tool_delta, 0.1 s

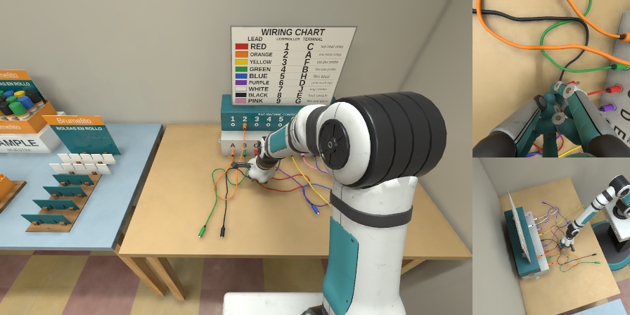R 81 682 562, -10 95 31, 81 -10 58, 17, tips 0 25 105, 12 -5 149, 6 11 149, 4 -11 124, 23 10 79. Base. Head 0 45. Camera 1557, 0 71 71, 100 0 0

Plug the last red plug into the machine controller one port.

R502501496500500500506t500503494i492513494m503486495r509495487l498497513 B500500500
